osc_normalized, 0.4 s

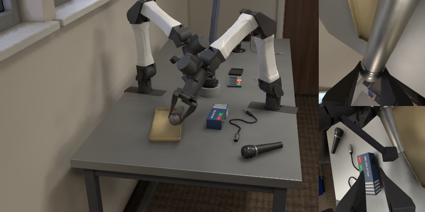R 270 35 987, 48 43 -77, 9 -89 -44, 34. L 441 20 934, 67 -26 -69, -11 89 -45, 45. Camera 1715 580 1619, -82 -40 -41, -42 91 -5

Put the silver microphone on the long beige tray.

[-0.211, -0.507, 0.107, 0.070, 0.031, 0.039, 0.10, -0.178, -0.270, -0.290, 0.246, 0.095, 0.091, 0.08]
